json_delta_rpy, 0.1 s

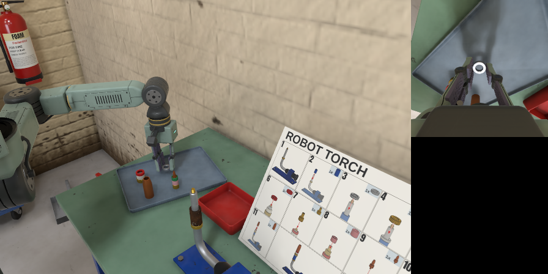R 680 -21 38, 0 0 -100, 30 -96 0, 26. Base. Camera -3 -650 673, 71 49 -51, 53 -84 -7

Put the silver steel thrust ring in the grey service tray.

{"arm": {"position": {"x": 0.4, "y": -0.1, "z": -4.0}, "rotation": {"roll": 0.0, "pitch": 0.1, "yaw": -0.6}, "grip": 0.13}}
